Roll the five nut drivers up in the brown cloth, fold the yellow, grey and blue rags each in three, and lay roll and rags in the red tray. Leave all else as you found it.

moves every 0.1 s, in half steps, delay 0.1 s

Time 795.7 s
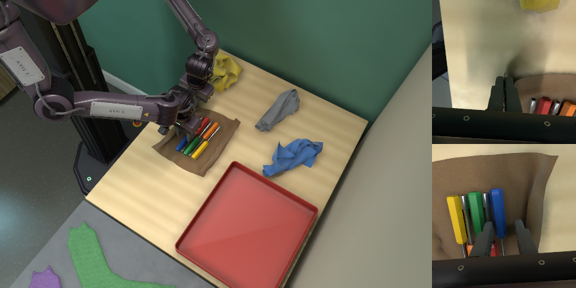C561 R479784416501600500416501554032e403697392 L488784450492600505584510447002e457699516

R492500504
R496502502500500500497
R498502500500500500497
R500504500500500500497
R500506500
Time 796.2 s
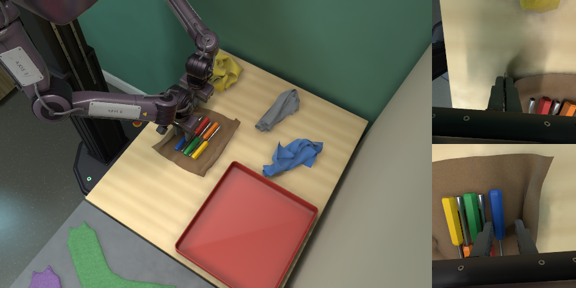C561 R478785416500600500416501554029e402697392 L488784450492600505584510447002e457699516

R498506500
R498504500
R498504500
R498502500
R498502500
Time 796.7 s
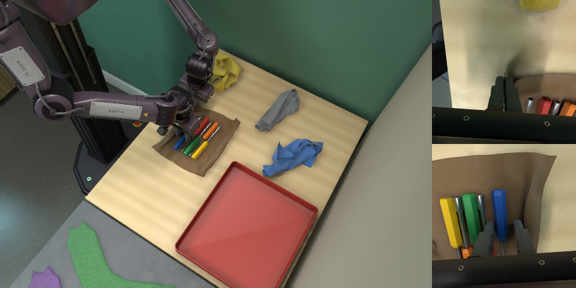C561 R478787416500600500416500554029e403697392 L488784450492600505584510447002e457699516

hold
hold
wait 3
R500500498500500500496
hold
R502498498500500500492
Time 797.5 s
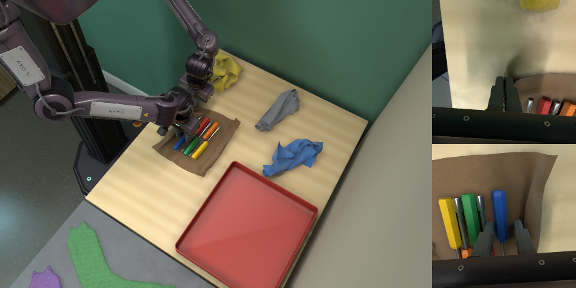C561 R479787416500600500416500554029e403697391 L488784450492600505584510447002e457699516

hold
R500498498
R500500498500500500488
hold
hold
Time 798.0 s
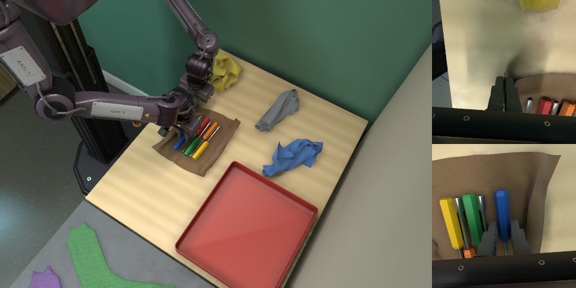C561 R479787416500600500416500554019e404697392 L488784450492600505584510447002e457699516

hold
R498498500500500500491
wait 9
R498496500
R498490500
R498484500
